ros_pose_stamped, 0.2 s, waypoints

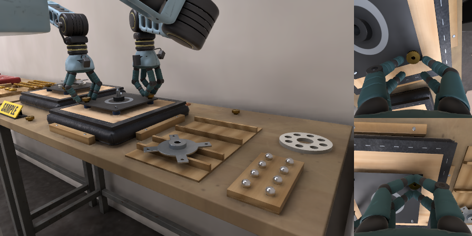R 421 -95 90, 3 0 -100, 4 -100 0, 0, tips 19 -3 126, 19 7 129, -19 5 128, -19 -6 128. L 288 70 84, 0 -1 -100, -95 32 0, 34, tips 19 25 131, 19 -25 131, -19 -24 131, -19 24 131. Base. Camera -182 -669 255, 76 58 -30, 60 -80 -3
right_pose: {position: {x: 0.4210, y: -0.0947, z: 0.0903}, orientation: {x: -1.000, y: -0.019, z: -0.013, w: 0.002}}
right_gripper: {position: 0.0000}
right_thumb: {thumb_x: 0.0187, thumb_y: -0.0031, thumb_z: 0.1264}
right_index: {index_x: 0.0186, index_y: 0.0065, index_z: 0.1293}
right_middle: {middle_x: -0.0186, middle_y: 0.0046, middle_z: 0.1278}
right_ring: {ring_x: -0.0186, ring_y: -0.0056, ring_z: 0.1278}
left_pose: {position: {x: 0.2882, y: 0.0701, z: 0.0838}, orientation: {x: 0.583, y: -0.812, z: 0.002, w: 0.003}}
left_gripper: {position: 0.0338}
left_thumb: {thumb_x: 0.0191, thumb_y: 0.0248, thumb_z: 0.1307}
left_index: {index_x: 0.0186, index_y: -0.0252, index_z: 0.1313}
left_middle: {middle_x: -0.0186, middle_y: -0.0241, middle_z: 0.1306}
left_ring: {ring_x: -0.0186, ring_y: 0.0243, ring_z: 0.1311}
base: {forward: 0.0000, left: 0.0000, turn_left: 0.000}

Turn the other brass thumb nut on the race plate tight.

right_pose: {position: {x: 0.4211, y: -0.0947, z: 0.0897}, orientation: {x: -1.000, y: -0.019, z: -0.012, w: 0.002}}
right_thumb: {thumb_x: 0.0188, thumb_y: -0.0031, thumb_z: 0.1244}
right_index: {index_x: 0.0186, index_y: -0.0045, index_z: 0.1203}
right_middle: {middle_x: -0.0186, middle_y: -0.0044, middle_z: 0.1208}
right_ring: {ring_x: -0.0186, ring_y: 0.0034, ring_z: 0.1208}
left_pose: {position: {x: 0.2876, y: 0.0700, z: 0.0841}, orientation: {x: 0.583, y: -0.812, z: 0.002, w: 0.004}}
left_thumb: {thumb_x: 0.0197, thumb_y: 0.0250, thumb_z: 0.1306}
left_index: {index_x: 0.0186, index_y: -0.0250, index_z: 0.1312}
left_middle: {middle_x: -0.0186, middle_y: -0.0240, middle_z: 0.1306}
left_ring: {ring_x: -0.0186, ring_y: 0.0239, ring_z: 0.1306}
base: {forward: 0.0003, left: -0.0006, turn_left: 0.000}
